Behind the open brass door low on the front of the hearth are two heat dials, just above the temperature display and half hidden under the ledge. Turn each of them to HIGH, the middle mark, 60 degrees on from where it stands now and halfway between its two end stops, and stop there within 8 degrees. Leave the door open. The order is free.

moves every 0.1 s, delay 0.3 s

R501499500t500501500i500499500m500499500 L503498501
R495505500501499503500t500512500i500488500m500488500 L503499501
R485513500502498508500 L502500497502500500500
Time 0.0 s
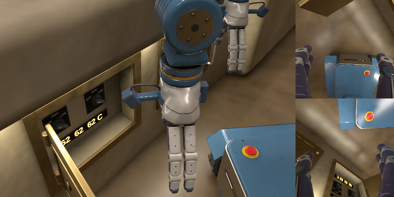C539 R551588415500600500511500401126t500425646i512574647m488574647e534451415 L509588329500600499489501599126t500575645i512426647m488426647e548456333

R473522497502497513500t500510499i500490499m500490499 L502501492502500499500
R465528494502495516500t500507499i500490499m500490499 L502501488502500499500
R459532490501494519500t500506500i500489500m500489500 L501501486502500499500
R457532488500494520500t500506500i500489500m500489500 L501502486503500500500
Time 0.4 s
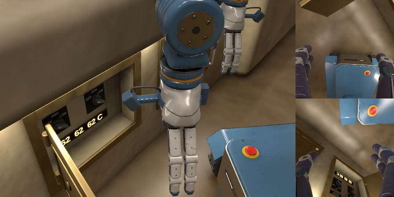C539 R546592415493600501512502401109t500436646i512562647m488562647e533454413 L509588327500600500489500599126t500575645i512426647m488426647e548456331

R456530486499494520500t500506500i500495500m500495500 L502502487
R455529485499494519500t500507500i500496500m500496500 L502502487502500499500
R454528485499495520500t500502500i500499500m500499500 L502502487502500499500
R453526487500496520500t500507501i500490500m500490500 L502503487502500500500
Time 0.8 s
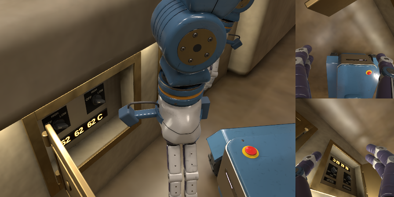C539 R528605410468595500519507402089t500444646i512550647m488550647e531469406 L508589321501600503489497599126t500575645i512426647m488426647e546456324

R456522492500496518500t500503500i500498500m500498500 L502502488502499500500
R462516496501497515500t500504500i500497500m500497500 L501501490
R476509500501499509500t500501499i500503500m500503500 L501500495
L502500498
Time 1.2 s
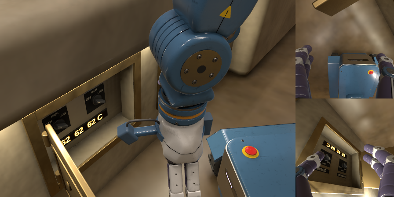C539 R508616404444583496523511403077t500450646i512544647m488544647e530485403 L509591315502600505489495599126t500575645i512426647m488426647e544457317

R499499501500500502500
hold
L502499502501500500500
hold
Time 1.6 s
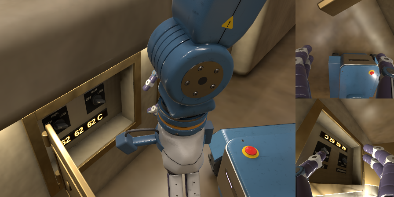C539 R500620403436577496524515404077t500452645i512546647m488546647e531494405 L508591313502600506488494599126t500575645i512426647m488426647e544458313

hold
hold
hold
L502498501
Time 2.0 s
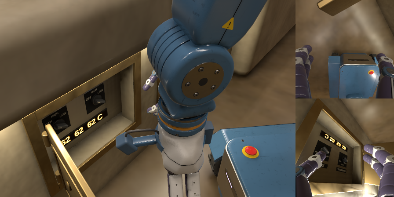C539 R500620403435576496524515404077t500452645i512546647m488546647e531494405 L508591313502600507488494599126t500575645i512426647m488426647e544458313

R502499500 L503497501
hold
hold
hold
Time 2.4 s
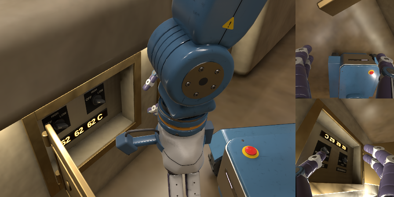C539 R500620403435576496524515404077t500452645i512546647m488546647e531494405 L508591313502600507488494599126t500575645i512426647m488426647e544458313

hold
R501498500
Re500504501 Le497513498
hold
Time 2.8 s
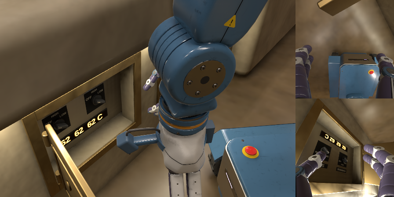C539 R500620403435576496524515404077t500452645i512546647m488546647e531494405 L509591313502600507488494599126t500575645i512426647m488426647e544457313

Re499504501 L502498502e498513498
Re499504501 Le499513498
Re499505500 Le499514498
R500498499e499504500 Le499514498
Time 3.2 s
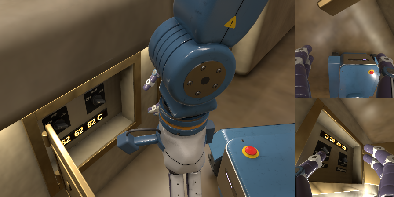C539 R500619403435576496524515404077t500452645i512546647m488546647e531494404 L509591313502600506488494599126t500575645i512426647m488426647e544458313

Re499504500 Le499514498
Re499504500 Le500515498
Re499505500 Le500515498
Re499504500 Le501515498
